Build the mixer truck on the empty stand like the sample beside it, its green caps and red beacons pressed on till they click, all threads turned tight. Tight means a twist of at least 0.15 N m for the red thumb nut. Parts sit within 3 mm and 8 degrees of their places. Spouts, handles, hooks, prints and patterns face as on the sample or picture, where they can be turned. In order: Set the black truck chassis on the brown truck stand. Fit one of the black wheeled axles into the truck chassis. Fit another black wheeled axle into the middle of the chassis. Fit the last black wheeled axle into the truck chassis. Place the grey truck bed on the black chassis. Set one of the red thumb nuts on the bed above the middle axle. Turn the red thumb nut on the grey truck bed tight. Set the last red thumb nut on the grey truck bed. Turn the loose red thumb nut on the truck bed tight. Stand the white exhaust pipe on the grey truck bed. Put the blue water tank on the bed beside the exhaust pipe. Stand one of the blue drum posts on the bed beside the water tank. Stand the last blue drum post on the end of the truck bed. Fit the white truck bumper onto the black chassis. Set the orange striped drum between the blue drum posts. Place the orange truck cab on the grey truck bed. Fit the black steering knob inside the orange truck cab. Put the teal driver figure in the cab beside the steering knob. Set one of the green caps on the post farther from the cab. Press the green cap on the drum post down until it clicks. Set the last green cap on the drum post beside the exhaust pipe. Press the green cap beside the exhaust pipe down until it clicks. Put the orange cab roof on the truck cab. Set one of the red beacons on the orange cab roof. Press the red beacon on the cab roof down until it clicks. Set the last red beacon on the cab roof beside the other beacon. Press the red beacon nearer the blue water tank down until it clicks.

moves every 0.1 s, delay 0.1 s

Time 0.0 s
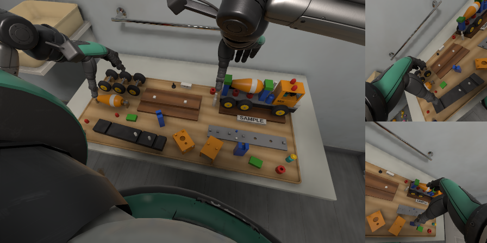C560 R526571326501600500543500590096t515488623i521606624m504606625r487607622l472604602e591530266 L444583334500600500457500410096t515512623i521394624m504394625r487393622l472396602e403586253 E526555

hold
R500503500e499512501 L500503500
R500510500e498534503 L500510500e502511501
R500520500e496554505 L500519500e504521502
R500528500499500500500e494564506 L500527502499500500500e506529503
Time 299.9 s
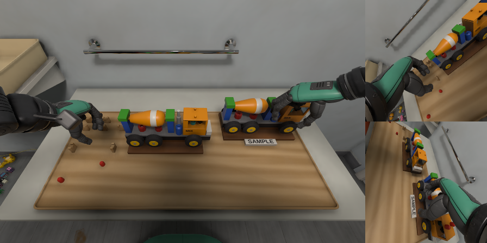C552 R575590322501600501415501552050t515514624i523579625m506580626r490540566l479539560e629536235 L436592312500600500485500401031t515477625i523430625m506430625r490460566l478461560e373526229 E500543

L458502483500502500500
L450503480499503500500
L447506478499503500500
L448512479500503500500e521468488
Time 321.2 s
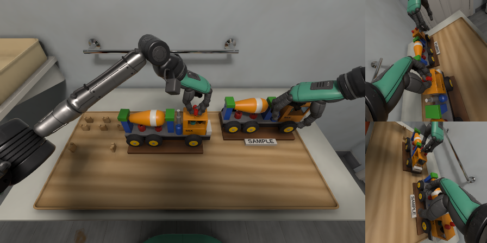C552 R575590322501600501415501552050t515514624i523579625m506580626r490540566l479539560e628536235 L509593335498600500404498472006t514466624i525444626m506447625r490457556l478459551e422569284 E500543

L500506499501500502500
L500506499
L500505500
L500505500
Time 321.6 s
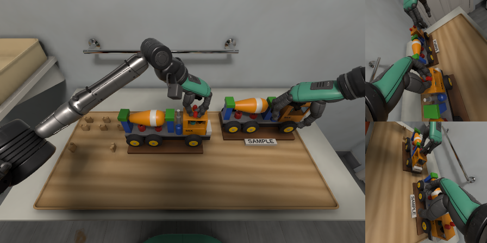C552 R575590322501600501415501552050t515514624i523579625m506580626r490540566l479539560e628536235 L509595335496600501404497472006t514466624i525444626m506447625r490457556l478459551e422569284 E500543

L500505500i497512495m500503498
L500505499
Lt503485495
Lt503482494i496512495m500504498
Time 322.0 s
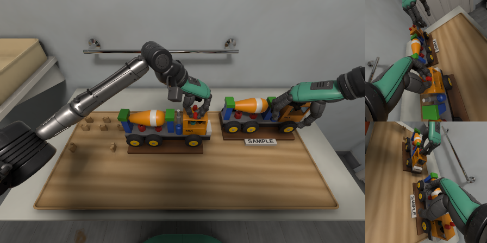C552 R575590322501600501415501552050t515514624i523579625m506580626r490540566l479539560e628536235 L509597335496600501404497472006t514467624i525445626m506447624r490457556l478459551e422570284 E500543

Lt504480493i496513495m500505498
Lt504479492i496514494
hold
L499502500t502489497i498508497m500503499
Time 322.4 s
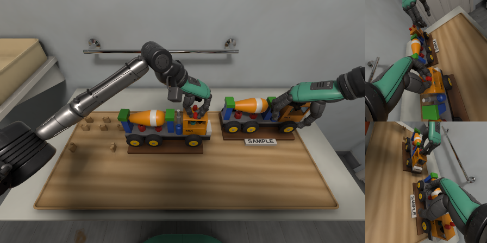C552 R575590322501600501415501552050t515514624i523579625m506580626r490540566l479539560e628536235 L509597335496600501404497472005t514466624i524444626m506447624r490457556l478459551e422570284 E500543

L500500500t500499500i500501500m500501500
L500499500t500501500i500499500m500499500
Lt500502500i499499500m500498500
Lt500502500i499498500m500497500
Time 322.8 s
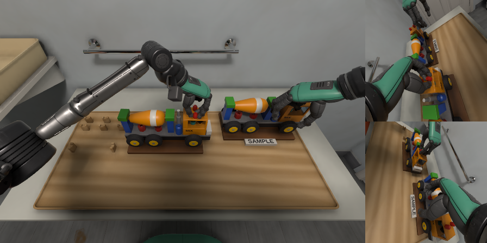C552 R575590322501600500415501552050t515514624i523579625m506580626r490540566l479539560e628536235 L509596335496600501404497472009t514468624i525442626m506446625r490457556l478459551e422570284 E500543

Lt500502500i499498500m500497500
L499497500t501506500i500492499m500490500r500501502l500501502
L499492500t501505500i500492499r500502506l501502505
L498487501500500499500t501502500i500495500r500501504l500501504
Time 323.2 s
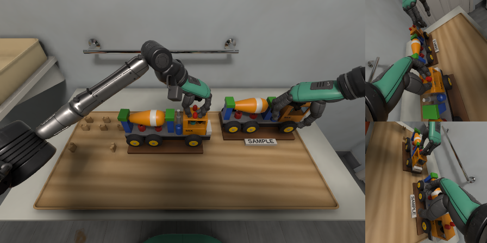C552 R575590322501600501415501552050t515514624i523579625m506580626r490540566l479539560e628536235 L509595335496600501404496472022t514473624i524436625m506437625r490458558l478460553e422569284 E500543

L495487502499499497500t500498500r500502506
L493490503499498497500t500498500r500501505l500500502
L495495502
hold
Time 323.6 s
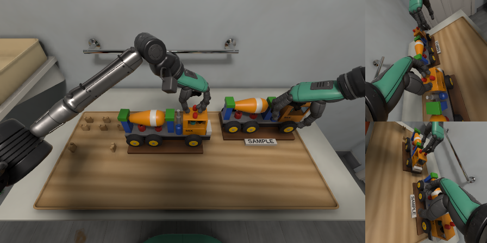C552 R575590322501600501415501552050t515514624i523579625m506580626r490540566l479539560e629536235 L507591336499600500404499471022t515472624i524435626m506435625r490459565l478460556e420568284 E500543

Lr500500501l500500502
Lt500495500i500507500m500504501l501501503
hold
Lt500495500i500507499m500504500
Lt500495500i500507500m500506500
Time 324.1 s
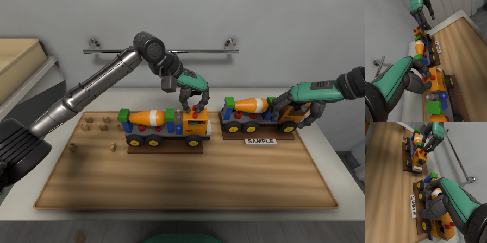C552 R575590322501600501415501552050t515514624i523579625m506580626r490540566l479539560e628536235 L507591336499600500404499471012t515467624i524441626m506438626r490459566l479461560e420568284 E500543

Lt500496500i500506500m500506500
Lt500495500i500506500m500505500
Lt500495500i499505499m500506500
Lt500495500m500506500
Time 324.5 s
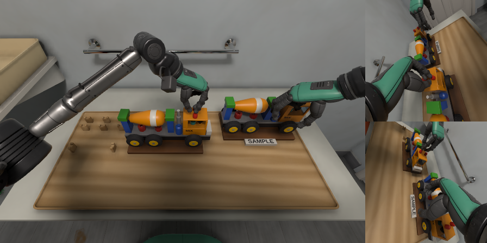C552 R575590322501600501415501552050t515514624i523579625m506580626r490540566l479539560e628536235 L507591336499600500404499471002t515463625i524448626m506444626r490459566l479461560e420568284 E500543

L500501500t500495500
L500504500t501494498i499503499m500503498
L501507500t502484494i498508497m499507496r500500498l500499498
L501508500t502481492i498509496m499509495r500500497l501500497
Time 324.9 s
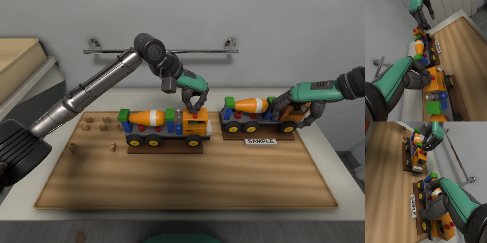C552 R575590322501600501415501552050t515514624i523579625m506580626r490540566l479539560e628536235 L507592336499600500404499471000t515459624i523450625m506449625r490459566l479461560e420569283 E500543

L500510500t501490496i499504498m499504498l501500497
L499512500t501497499i500501500m500501500r500500497l501500497
L498513500i500500501r500500497
L498514500t501497499i500499501m500500499l500499498
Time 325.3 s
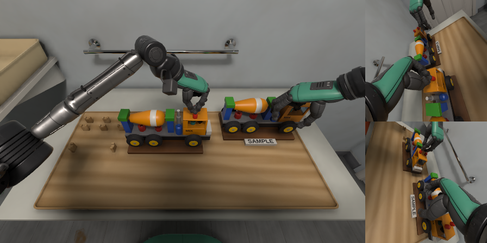C552 R575590322501600501415501552050t515514624i523579625m506580626r490540566l479539560e628536235 L508593337500600501404501471000t514459624i523453624m506450625r490460562l479461555e421569284 E500543

L498515500i501498500m500500499r500499498
hold
Lt501495498i501496501r500499500
Lm500501500
Li502495501
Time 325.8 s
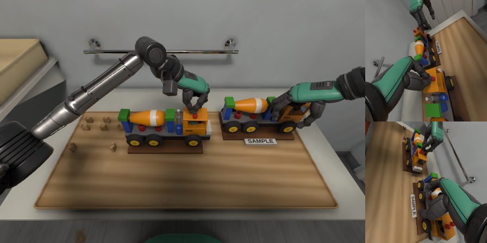C552 R575590322501600501415501552050t515514624i523579625m506580626r490540566l479539560e628536235 L508593337501600501404501471000t513462624i522455624m506450624r490459560l479460554e421570284 E500543

L497513501i502495501
L497507501t501495498i502495501
L497499500i502494501
L496491499i502495501
L493482498500499500500t501496499i501496501l500500501e494490502
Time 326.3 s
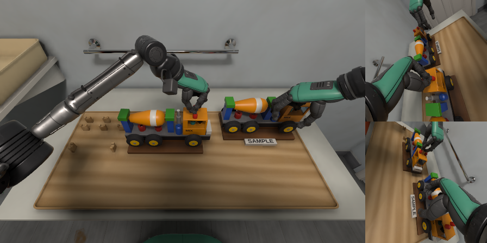C552 R575590322501600501415501552050t515514624i523579625m506580626r490540566l479539560e628536235 L508593336500600500404500471000t513461624i523454624m506450624r490459560l479460554e421569284 E500543

L479478494500496500500t500504501i504487503m501492502r500500501
L461480488500493500500t500522502i503472504m501475503r500500502l500500502
L448488484500491500500t500534501i502462502m500467501
L444493483500489500500t501531499i502467499m500469499r500500502l500500502
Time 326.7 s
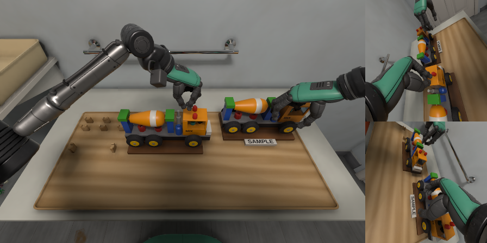C552 R575590322501600501415501552050t515514624i523579625m506580626r490540566l479539560e628536235 L497585333500600500407500464020t513472625i526438628m507435627r490459562l479460556e409566279 E500543

L444497483500488501500i498479496r499500502
L444497483499488501500m500492499l500500502
L444498482499488500500t500502500r500500502
L444498483499488500500i499499500
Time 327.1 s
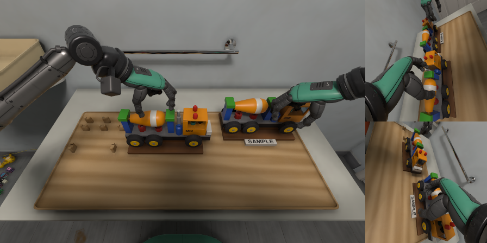C552 R575590322501600501415501552050t515514624i523579625m506580626r490540566l479539560e629536235 L477583327499600501412500452070t514496624i525411626m507411626r490459564l478460557e395565267 E500543

L448498484499490500500t501500501i499501500l500501501
L453498486499492501500r500501501e468469457
L464499489500494501500
L475499492500496500500l501500501
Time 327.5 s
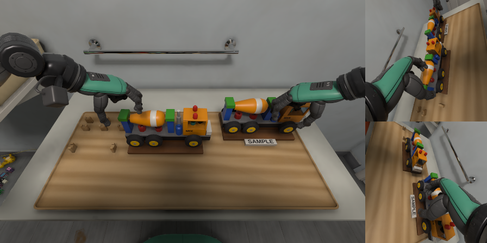C552 R575590322501600501415501552050t515514624i523579625m506580626r490540566l479539560e629536235 L457582320500600500420500439071t515496625i524411626m507411625r490459565l478461559e380556249 E500543

L487500496
hold
L499500500
hold
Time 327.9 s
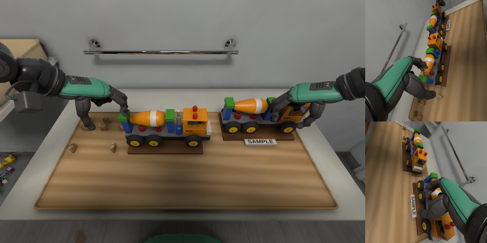C552 R575590322501600501415501552050t515514624i523579625m506580626r490540566l479539560e628537235 L450582318500600500423500437071t515496625i524411625m507411625r490460566l479461560e376549242 E500543

hold
hold
hold
hold
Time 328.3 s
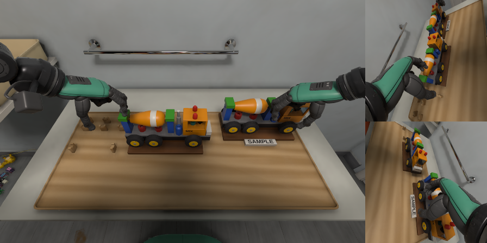C552 R575590322501600501415501552050t515514624i523579625m506580626r490540566l479539560e628537235 L449582318500600500423500437071t515496625i524411625m507411625r490460566l479461560e376549242 E500543

hold
hold
hold
hold
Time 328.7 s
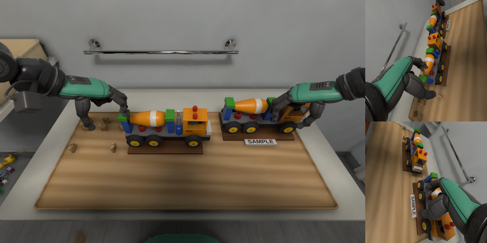C552 R575590322501600501415501552050t515514624i523579625m506580626r490540566l479539560e628537235 L449582318500600500423500437071t515496625i524411625m507411625r490460566l479461560e376549242 E500543

done
